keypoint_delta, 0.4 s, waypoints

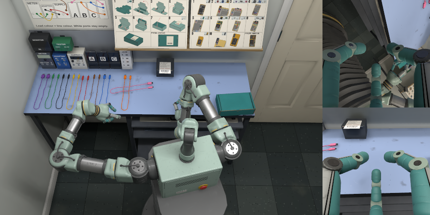R 110 1488 1068, 4 21 98, 86 49 -14, 30, tips 0 -23 147, 20 12 147, -20 12 147. L -281 1458 964, 52 79 33, -15 -30 94, 40, tips 0 28 147, 24 -14 147, -24 -14 146. Base. Camera 2421, -1 82 57, 100 1 0

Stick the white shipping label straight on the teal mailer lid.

R503500500496498501504503500t500500500i500500501m500500500 L503499500499498505501501497t500500500i500500500m500500500 B501509504
